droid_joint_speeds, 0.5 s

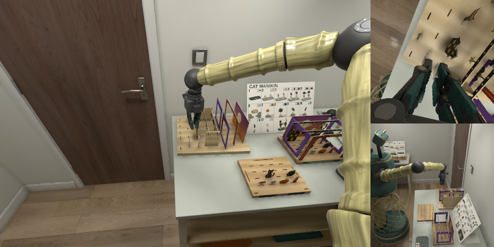R joints 123 33 48 99 -64 -66 45, 768 -160 169, -1 -1 -100, 10 -99 1, 13. Torso joints 612. Base. Camera 135 -15 674, 78 -13 -61, -16 -99 0

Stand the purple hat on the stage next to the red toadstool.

[-0.23, -0.29, -0.01, -0.32, 0.05, 0.12, 0.33, 0.88, 0.001, 0.000, 0.000, 0.000]
